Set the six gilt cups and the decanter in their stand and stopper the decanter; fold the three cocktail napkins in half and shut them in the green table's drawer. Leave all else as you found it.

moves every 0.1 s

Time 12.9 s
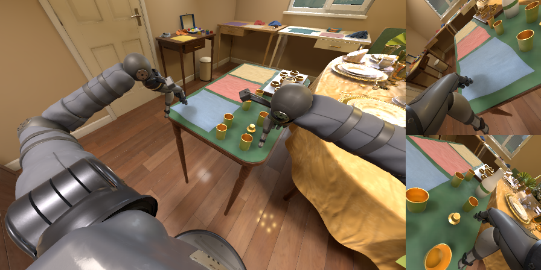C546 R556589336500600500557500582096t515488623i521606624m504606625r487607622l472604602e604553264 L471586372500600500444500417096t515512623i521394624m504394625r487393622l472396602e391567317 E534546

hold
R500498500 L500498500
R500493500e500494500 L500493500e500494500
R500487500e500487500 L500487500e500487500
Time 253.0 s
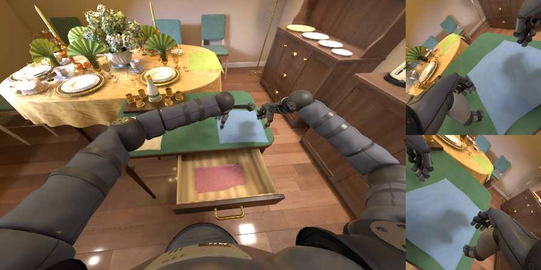C550 R575620375500600499484501599050t515514624i521579625m504579625r487580621l472581610e620585282 L524620373500600499492499400049t515485624i521421625m504421625r488420622l473418609e447572311 E494550

R511505522 L511506523501501500500
R506510517 L507511518
R503514513 L503514514
R500517511 L500517512
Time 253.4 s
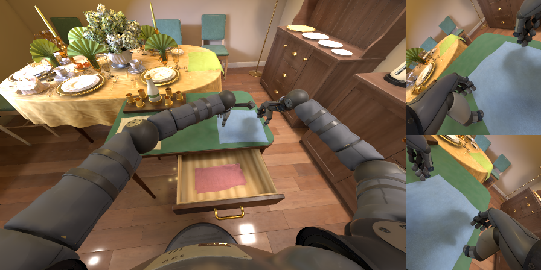C550 R578626382500600499484501599050t515514624i521579625m504579625r487580621l472581610e616587286 L526625381499600500491499400050t515485624i521421625m504421625r488420622l473418609e457572310 E494550

R499517510 L499518510
R499515507 L499515507
R500511505 L499511505
hold
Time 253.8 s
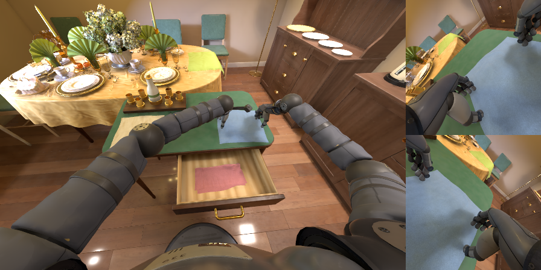C550 R578631386500600499484501599050t515514624i521579625m504579625r487580621l472581610e613590288 L526631384500600500491500400050t515485624i521421625m504421625r488420622l473418609e461575308 E494550

R499501500 L500501501
hold
hold
hold
R500502500 L500502499
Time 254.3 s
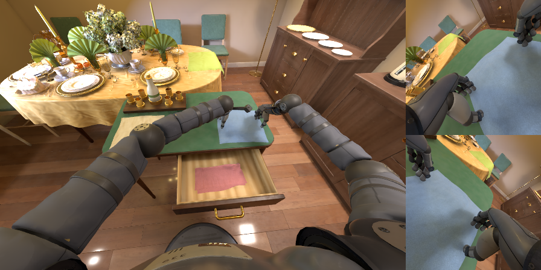C550 R578632386500600500484500599050t515514624i521579625m504579625r487580621l472581610e613590288 L526631384500600500491500400050t515485624i521421625m504421625r488420622l473418609e461575308 E494550

R500505500 L500505499
R500506500500501501500 L500506500
R500506500 L500506500
R500506500 L500506499500500499500
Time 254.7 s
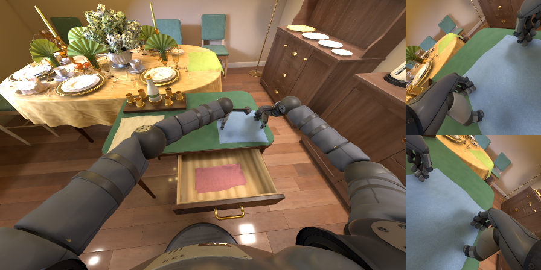C550 R578634386499600500485500599050t515514624i521579625m504579625r487580621l472581610e612591288 L526634384500600500491500400050t515485624i521421625m504421625r488420622l473418609e461576308 E494550

R500505500 L500506499
R499503500 L500503500
hold
R500502500500500500500
hold
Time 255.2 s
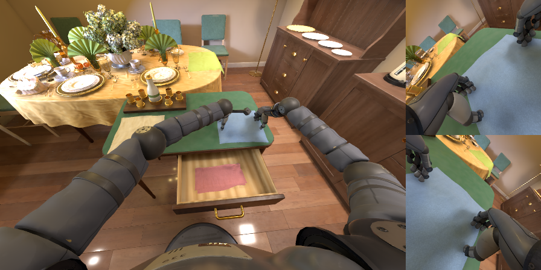C550 R578635386500600500485500599050t515514624i521579625m504579625r487580621l472581610e612592288 L526635384500600501491501400050t515486624i521421625m504421625r488420622l473418609e462577308 E494550

L500502500
Lt500500501
Rt500504500i500496500m500496500r500496500l500497500 Lt500496500i500504500m500504500r500504500l500505500
Rt500505500i500495500r500495500 Lt500495500i500505500r500505500l500506500
Ri500495500m500495500r500495500l500496500 Li500505500m500505500r500505500l500506500
Rt500505500i500495500m500495500r500495500l500496500 Lt500495500i500505500m500505500r500505500l500506500
